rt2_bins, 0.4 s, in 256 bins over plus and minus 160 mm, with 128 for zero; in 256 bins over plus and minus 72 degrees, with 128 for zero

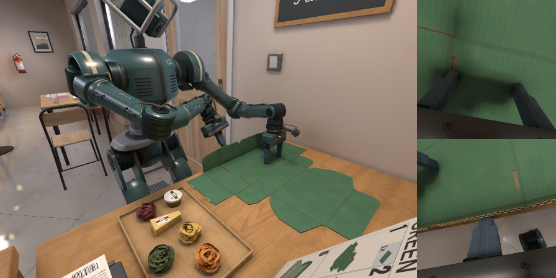R 312 170 869, 42 17 -89, -13 -96 -24, 0. L 473 308 815, 6 -1 -100, -12 -99 0, 80. Base. Camera 797 -419 1235, -64 65 -40, 72 69 -2

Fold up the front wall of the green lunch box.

0 167 123 121 136 127 129 254 128 128 128 128 128 128 70 128 128 128
